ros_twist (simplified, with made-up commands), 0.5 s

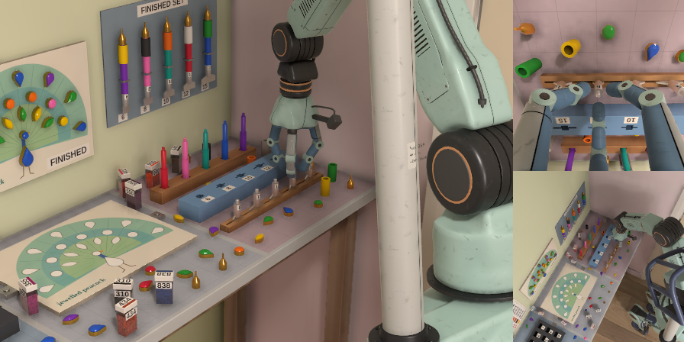R 451 -45 57, 0 0 -100, 23 97 0, 23, tips 0 -20 147, 17 10 146, -17 10 146. Camera -739 886 733, 74 -53 -41, -57 -82 2

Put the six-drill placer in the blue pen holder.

twist: {linear: {x: 0.000, y: 0.000, z: -0.023}, angular: {x: 0.00, y: 0.00, z: 0.00}}
gripper: {position: 0.024}
thumb: {thumb_x: 0.000, thumb_y: 0.000, thumb_z: 0.000}
index: {index_x: 0.000, index_y: 0.000, index_z: 0.000}
middle: {middle_x: 0.000, middle_y: 0.000, middle_z: 0.000}
